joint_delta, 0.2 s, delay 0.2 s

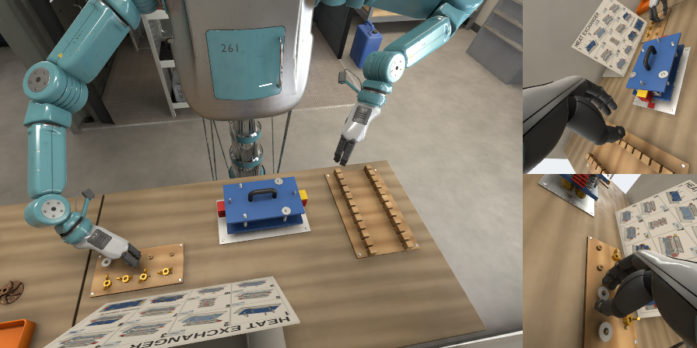R joints 46 49 -65 52 116 -49 -82, 480 -378 29, 0 0 -100, 52 85 0, 30, tips 15 24 125, 24 69 125, 6 69 125. L joints 72 75 -93 136 47 -47 40, 360 221 213, 1 0 -100, -82 57 -1, 32, tips 15 -23 124, 24 -70 125, 7 -70 125. Torso joints 458. Base. Camera 796 -80 733, -60 11 -79, 16 99 2

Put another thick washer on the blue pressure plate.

R496487505477502499484486t500507500i500493500m500493500 L500500500500500500500499t500500500i500501500m500500500 B500500500
